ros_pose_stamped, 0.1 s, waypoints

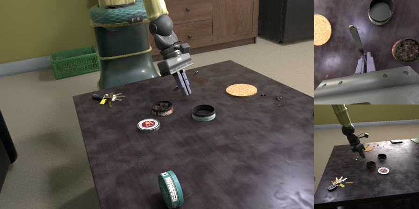R 596 107 27, 33 19 -92, 51 -86 0, 4. Camera 1437 -160 419, -88 17 -44, 24 96 -11
pose: {position: {x: 0.5960, y: 0.1068, z: 0.0266}, orientation: {x: -0.946, y: -0.261, z: -0.187, w: 0.051}}
gripper: {position: 0.0045}

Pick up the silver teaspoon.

pose: {position: {x: 0.5895, y: 0.1038, z: 0.0159}, orientation: {x: -0.943, y: -0.265, z: -0.193, w: 0.053}}
gripper: {position: 0.0305}
